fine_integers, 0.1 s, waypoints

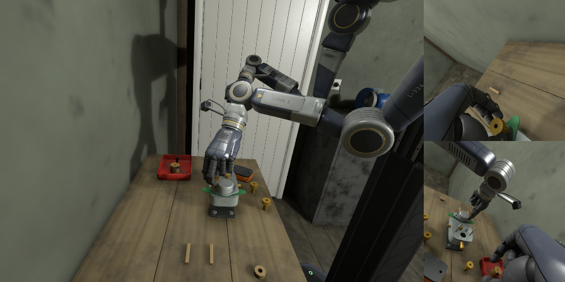R 395 -257 227, 16 27 -95, 48 82 31, 10, tips 15 29 125, 15 65 125, 6 43 74, -10 40 66, -21 39 59. L 488 34 115, 0 -1 -100, -49 -87 0, 18, tips 16 -32 124, 24 -64 126, 6 -64 125, -10 -41 61, -21 -40 55. Base. Camera 534 518 430, -6 -92 -39, -100 4 6
39530,-25732,22729,7864,29203,4621,1047,1514,2886,12456,1500,6529,12503,630,4335,7379,-968,4044,6621,-2105,3889,5943,48824,3375,11489,30349,-7919,30,1762,1591,-3160,12428,2392,-6414,12566,607,-6431,12477,-965,-4059,6066,-2115,-3999,5508,0,0,0

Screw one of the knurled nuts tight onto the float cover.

39550,-25716,22702,7864,29203,4602,1079,1524,2794,12459,1450,6570,12592,622,4355,7397,-970,4042,6631,-2100,3818,5861,48810,3377,11554,27726,-14664,-7,382,1691,-4840,11919,2229,-5428,12273,602,-5746,12199,-970,-4065,5908,-2086,-4003,5422,10,29,-5
